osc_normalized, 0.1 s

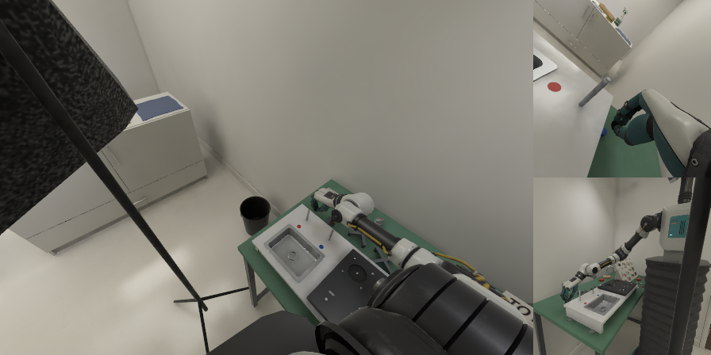R 423 -502 868, 25 -9 -96, 96 15 24, 4, tips 15 37 124, 24 55 126, 6 57 125, -10 41 57, -21 41 52. Base. Head -30 44. Camera 61 -47 1568, 62 -36 -70, -50 -87 0

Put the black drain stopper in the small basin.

[0.056, 0.029, 0.057, 0.001, -0.072, -0.006, 1.00, 0.000, 0.000, 0.000, 0.000, 0.000, 0.000, 0.000, 0.000, 0.000, 0.000, 0.000, 0.000, 0.000, 0.000, 0.000, 0.000, 0.000, 0.000, 0.000, 0.000]
